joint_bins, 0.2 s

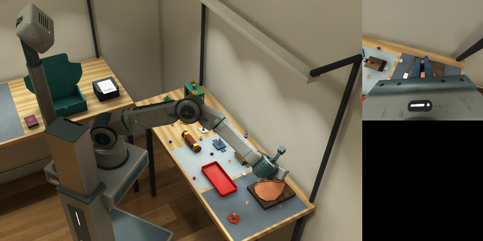R joints 68 62 -26 66 -99 -62 -109, 314 -692 116, 69 -20 -69, -27 -96 0, 9. Torso joints 553. Base. Camera -909 -839 1417, 67 34 -66, 45 -89 0

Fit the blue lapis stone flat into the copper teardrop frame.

132 141 130 117 129 125 122 0 128 128 128 128
